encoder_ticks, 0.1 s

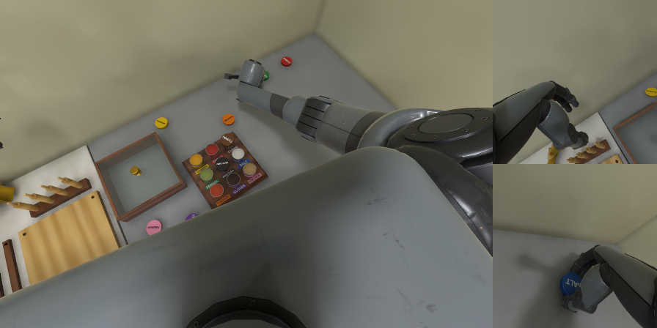R joints 37 18 -42 37 1 -46 80, 683 -299 17, 1 -2 -100, 80 -60 1, 47, tips 17 13 124, 26 76 125, 6 77 124, -13 40 67. L joints 73 111 -82 113 -99 43 -141, 513 383 369, 1 -1 -100, -98 -19 -1, 53, tips 17 -12 124, 27 -81 125, 6 -81 125, -13 -41 66. Torso joints 880. Base. Head -23 69. Camera 101 -22 748, 33 -14 -93, -39 -92 0
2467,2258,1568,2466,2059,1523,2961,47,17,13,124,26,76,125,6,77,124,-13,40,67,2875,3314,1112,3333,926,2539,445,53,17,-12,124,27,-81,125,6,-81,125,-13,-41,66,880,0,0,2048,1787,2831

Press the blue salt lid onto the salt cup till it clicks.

2468,2257,1567,2461,2058,1526,2963,30,18,27,123,26,72,125,6,72,123,-13,40,64,2875,3313,1112,3332,925,2540,446,53,16,-12,124,27,-81,125,6,-81,125,-13,-41,66,880,0,0,2048,1787,2831
